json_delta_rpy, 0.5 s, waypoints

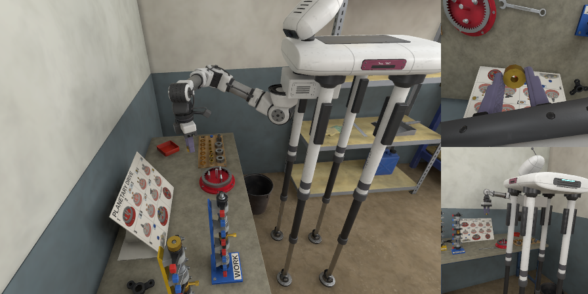R 624 252 353, -5 -3 -100, -45 89 0, 31. Base. Camera 434 1014 845, 8 -84 -54, -100 -7 -3

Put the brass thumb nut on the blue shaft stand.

{"arm": {"position": {"x": -83.5, "y": 180.0, "z": 39.5}, "rotation": {"roll": 0.8, "pitch": -1.7, "yaw": 25.9}, "grip": 0.19}, "base": {"forward": -0.2, "left": 0.0, "turn_left": 0.0}}
